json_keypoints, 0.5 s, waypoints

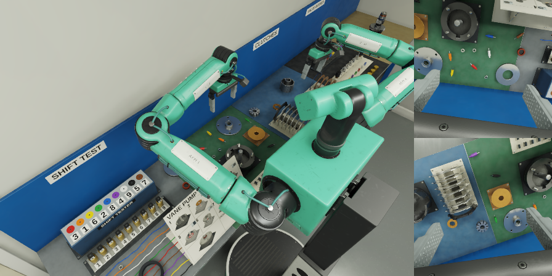R 363 -477 491, 2 13 -99, 9 99 13, 110. L 500 -32 505, 0 0 -100, 0 100 0, 110. Base. Camera -68 572 1273, 47 -42 -77, -69 -73 -2
{"right": {"points": [360.0, -492.6, 610.0, 356.8, -541.1, 482.5, 368.7, -412.8, 499.7]}, "left": {"points": [500.5, -31.8, 625.1, 500.3, 33.4, 505.2, 500.4, -96.6, 504.9]}, "base": [0.0, 0.0, 0.000]}

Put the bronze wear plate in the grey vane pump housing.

{"right": {"points": [445.8, -470.2, 453.6, 435.5, -497.2, 320.3, 457.4, -374.5, 357.1]}, "left": {"points": [500.7, -31.1, 625.1, 500.5, 34.0, 505.2, 500.5, -96.0, 505.0]}, "base": [0.0, -0.2, 0.000]}
